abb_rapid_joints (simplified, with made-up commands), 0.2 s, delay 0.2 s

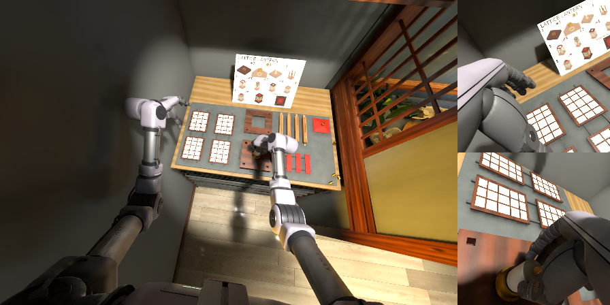R joints 27 -7 59 26 -67 -64, 572 -112 116, 1 -1 -100, 50 87 0, 28, tips 15 23 124, 22 66 125, 5 67 125, -12 43 56, -28 41 50. L joints 24 11 97 26 -80 5, 607 270 335, 4 -28 -96, -99 8 -7, 96, tips 15 12 123, 26 -105 124, 5 -106 125, -16 -106 122, -40 -102 103. Torso joints 711. Base. Camera 215 7 949, 36 5 -93, 13 -99 0
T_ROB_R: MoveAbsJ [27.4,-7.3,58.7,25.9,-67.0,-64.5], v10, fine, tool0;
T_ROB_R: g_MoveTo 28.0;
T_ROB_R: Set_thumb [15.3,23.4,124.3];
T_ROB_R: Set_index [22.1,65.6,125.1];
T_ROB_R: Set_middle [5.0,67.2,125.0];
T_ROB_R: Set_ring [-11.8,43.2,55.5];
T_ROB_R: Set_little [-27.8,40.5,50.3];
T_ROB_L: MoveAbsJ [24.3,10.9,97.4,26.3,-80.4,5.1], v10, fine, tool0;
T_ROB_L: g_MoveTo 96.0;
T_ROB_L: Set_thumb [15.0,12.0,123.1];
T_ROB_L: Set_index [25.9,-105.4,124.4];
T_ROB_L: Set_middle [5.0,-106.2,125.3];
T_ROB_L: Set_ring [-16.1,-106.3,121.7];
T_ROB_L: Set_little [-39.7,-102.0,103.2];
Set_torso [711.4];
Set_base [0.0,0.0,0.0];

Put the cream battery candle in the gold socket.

T_ROB_R: MoveAbsJ [28.5,-7.0,53.5,27.3,-62.9,-66.9], v150, fine, tool0;
T_ROB_R: g_MoveTo 13.0;
T_ROB_R: Set_thumb [17.8,45.7,118.3];
T_ROB_R: Set_index [21.1,55.6,122.1];
T_ROB_R: Set_middle [5.0,55.5,120.4];
T_ROB_R: Set_ring [-11.7,43.3,55.5];
T_ROB_R: Set_little [-27.6,40.6,50.2];
Set_base [0.0,-0.2,0.0];
